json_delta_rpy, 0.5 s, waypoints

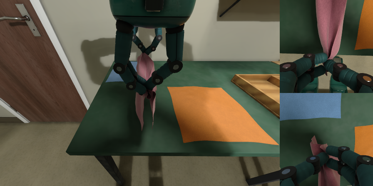R 541 -19 173, 0 -1 -100, -4 -100 1, 0, tips 0 -5 143, 12 7 145, -12 6 145. L 338 -11 172, 0 1 -100, -3 -100 -1, 0, tips 0 5 142, 12 -6 144, -12 -8 145. Base. Head 0 40. Camera 192 1 273, 77 0 -64, 0 -100 0

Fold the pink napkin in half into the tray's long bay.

{"right": {"position": {"x": 0.9, "y": -0.5, "z": -0.5}, "thumb": {"thumb_x": 0.0, "thumb_y": 9.9, "thumb_z": -5.2}, "index": {"index_x": 0.0, "index_y": -9.0, "index_z": -3.9}, "middle": {"middle_x": 0.0, "middle_y": -9.3, "middle_z": -4.1}}, "left": {"position": {"x": 0.2, "y": -0.5, "z": -0.3}, "rotation": {"roll": 0.0, "pitch": 0.1, "yaw": 0.0}, "thumb": {"thumb_x": 0.0, "thumb_y": -10.0, "thumb_z": -5.1}, "index": {"index_x": 0.0, "index_y": 6.7, "index_z": -3.2}, "middle": {"middle_x": 0.0, "middle_y": 8.2, "middle_z": -3.1}}, "base": {"forward": 2.2, "left": -62.1, "turn_left": 0.0}, "head": {"pan": -0.1, "tilt": 0.0}}
